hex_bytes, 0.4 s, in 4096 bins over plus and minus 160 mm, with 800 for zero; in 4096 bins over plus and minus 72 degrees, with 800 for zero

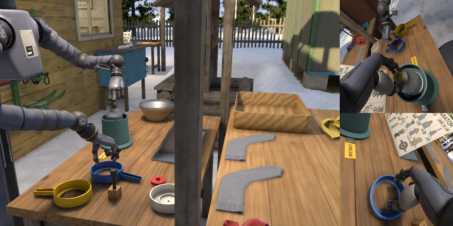R -265 542 1114, 0 100 1, 80 -1 60, 53, tips 15 12 125, 24 81 125, 7 81 125, -10 40 66, -21 39 60. L -282 395 1452, 0 100 0, -6 0 100, 32, tips 15 -24 125, 25 -72 126, 6 -71 125, -10 -40 60, -22 -40 54. Base. Camera 614, 0 29 96, 100 1 0

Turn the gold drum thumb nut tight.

8008008008008008007128008008008008008008008008008008008008008008008037FA7FD7F67FD334BD17FF7AE8007EF85E7F480182180180180185280780D844800800800
